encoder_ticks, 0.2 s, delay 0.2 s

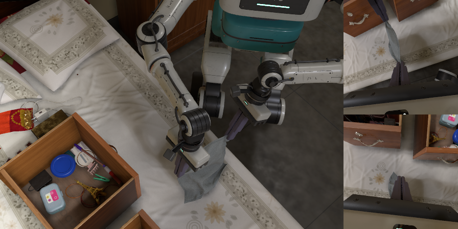R joints 87 25 -86 58 78 -89 -102, 629 -230 185, 11 -10 -99, -71 -71 0, 2. L joints 91 11 -96 95 75 -67 30, 483 -83 188, 27 -27 -92, -83 -55 -8, 2. Torso joints 127. Camera 1082 -224 1256, -52 -4 -85, -12 99 2
3036,2327,1073,2709,2931,1032,890,2,3082,2175,960,3124,2905,1285,2389,2,127

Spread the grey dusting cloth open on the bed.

2942,2482,1061,2898,2891,1105,940,0,3013,2059,890,3076,2834,1311,2405,0,128
